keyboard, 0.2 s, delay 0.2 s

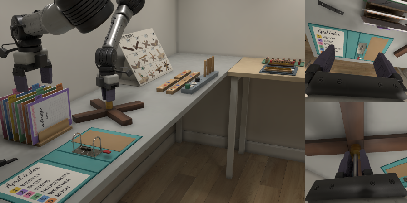R -195 443 1393, 0 100 0, 63 0 -78, 21. L -371 279 1034, 0 100 0, 44 0 90, 94. Base. Camera 518, -1 32 95, 100 2 0

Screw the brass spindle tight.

R> r1 s1 x21
